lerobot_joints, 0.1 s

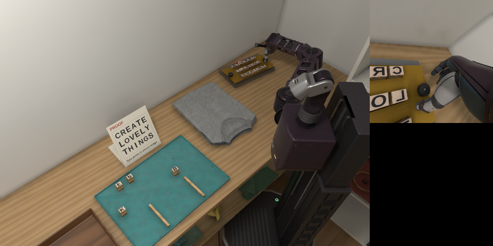R joints 88 125 -104 72 63 -53 63, 32 -753 60, 1 0 -100, -20 -98 0, 42, tips 12 2 105, 13 77 105, 5 36 62, -8 34 55, -18 33 50. Torso joints 593. Base. Camera 450 758 1246, 1 -65 -76, -100 -3 1
{"j1.pos": 87.5, "j2.pos": 125.2, "j3.pos": -104.1, "j4.pos": 72.0, "j5.pos": 62.7, "j6.pos": -52.9, "j7.pos": 63.2, "grip.pos": 52, "thumb_x.pos": 12.3, "thumb_y.pos": 2.1, "thumb_z.pos": 104.7, "index_x.pos": 12.8, "index_y.pos": 76.5, "index_z.pos": 105.0, "middle_x.pos": 5.0, "middle_y.pos": 36.4, "middle_z.pos": 62.0, "ring_x.pos": -8.4, "ring_y.pos": 34.0, "ring_z.pos": 54.7, "little_x.pos": -18.0, "little_y.pos": 32.9, "little_z.pos": 49.9, "t1.pos": 593.1, "forward.pos": 0.0, "left.pos": 0.0, "turn_left.pos": 0.0}

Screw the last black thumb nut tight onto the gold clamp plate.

{"j1.pos": 84.3, "j2.pos": 127.5, "j3.pos": -98.5, "j4.pos": 76.6, "j5.pos": 63.2, "j6.pos": -56.7, "j7.pos": 63.3, "grip.pos": 52, "thumb_x.pos": 11.9, "thumb_y.pos": 1.6, "thumb_z.pos": 104.9, "index_x.pos": 13.0, "index_y.pos": 77.0, "index_z.pos": 105.1, "middle_x.pos": 4.7, "middle_y.pos": 36.6, "middle_z.pos": 61.7, "ring_x.pos": -8.5, "ring_y.pos": 34.1, "ring_z.pos": 54.4, "little_x.pos": -17.9, "little_y.pos": 33.1, "little_z.pos": 50.2, "t1.pos": 593.2, "forward.pos": 0.0, "left.pos": -0.1, "turn_left.pos": 0.0}
